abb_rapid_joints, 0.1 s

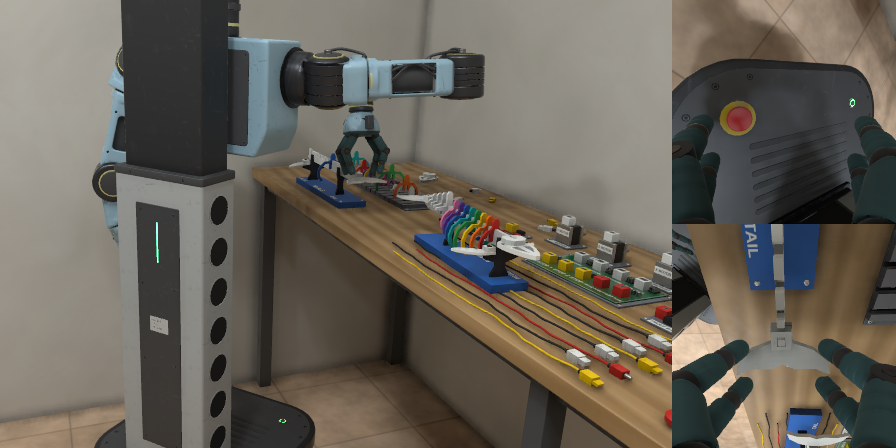R joints 99 59 -100 132 -82 98 -67, 319 -215 868, -16 -17 -97, 76 -65 -1, 56, tips 18 -36 131, 19 36 131, -19 36 131, -19 -36 131. L joints -15 15 -45 45 -60 13 -161, 126 108 345, 19 -49 -85, -5 -87 49, 112, tips 19 66 131, 19 -66 131, -19 -66 131, -19 66 131. Torso joints 597. Base. Camera -1116 -833 1173, 87 41 -27, 44 -90 5
T_ROB_R: MoveAbsJ [98.9,59.2,-99.8,132.0,-82.4,97.5,-66.9], vmax, fine, tool0;
T_ROB_R: g_MoveTo 56.0;
T_ROB_R: Set_thumb [18.5,-36.2,130.8];
T_ROB_R: Set_index [18.6,36.0,131.2];
T_ROB_R: Set_middle [-18.6,36.1,131.2];
T_ROB_R: Set_ring [-18.6,-36.0,131.2];
T_ROB_L: MoveAbsJ [-15.3,15.3,-45.0,45.4,-59.9,12.6,-160.8], vmax, fine, tool0;
T_ROB_L: g_MoveTo 111.7;
T_ROB_L: Set_thumb [18.6,66.1,131.0];
T_ROB_L: Set_index [18.6,-66.1,131.0];
T_ROB_L: Set_middle [-18.6,-66.1,131.0];
T_ROB_L: Set_ring [-18.6,66.1,131.0];
Set_torso [597.3];
Set_base [0.0,0.0,0.0];

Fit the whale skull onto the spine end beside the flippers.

T_ROB_R: MoveAbsJ [101.1,64.3,-98.1,131.1,-80.3,100.0,-68.6], vmax, fine, tool0;
T_ROB_R: g_MoveTo 56.6;
T_ROB_R: Set_thumb [18.5,-36.1,130.8];
T_ROB_R: Set_index [18.6,37.0,131.4];
T_ROB_R: Set_middle [-18.6,36.0,130.9];
T_ROB_R: Set_ring [-18.6,-35.9,130.8];
T_ROB_L: MoveAbsJ [-15.3,15.4,-45.1,45.5,-59.9,12.6,-160.8], vmax, fine, tool0;
Set_base [0.2,0.1,0.0];
